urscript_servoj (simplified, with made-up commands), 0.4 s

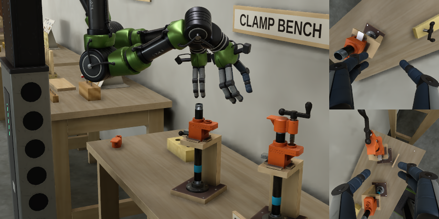R joints 52 -6 125 45 -87 100, 408 -495 414, 33 -27 -91, -84 -52 -15, 61, tips 0 -40 146, 12 38 147, -12 38 147. L joints -50 23 81 -39 -107 -83, 465 -142 339, 4 -9 -100, 56 82 -5, 69, tips 0 44 145, 12 -43 146, -12 -42 147. Torso joints 811. Base. Camera -356 -1674 736, 39 88 -26, 91 -41 0
right: servoj([0.9130, -0.1088, 2.1806, 0.7844, -1.5213, 1.7454])
right: rq_move(131)
right: set_thumb([0.000, -0.040, 0.146])
right: set_index([0.012, 0.038, 0.147])
right: set_middle([-0.012, 0.038, 0.147])
left: servoj([-0.8729, 0.3969, 1.4123, -0.6720, -1.8601, -1.4488])
left: rq_move(115)
left: set_thumb([0.000, 0.044, 0.145])
left: set_index([0.012, -0.043, 0.146])
left: set_middle([-0.012, -0.042, 0.147])
set_torso([0.811])
set_base([0.000, 0.000, 0.0000])

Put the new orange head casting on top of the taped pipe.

right: servoj([0.9128, -0.1079, 2.1788, 0.7838, -1.5207, 1.7450])
right: set_index([0.012, 0.039, 0.147])
right: set_middle([-0.012, 0.039, 0.147])
left: servoj([-0.7695, 0.1411, 1.6031, -0.6872, -1.8537, -1.2357])
left: rq_move(114)
left: set_thumb([0.000, 0.044, 0.146])
left: set_middle([-0.012, -0.043, 0.147])
set_base([0.000, 0.000, -0.0005])
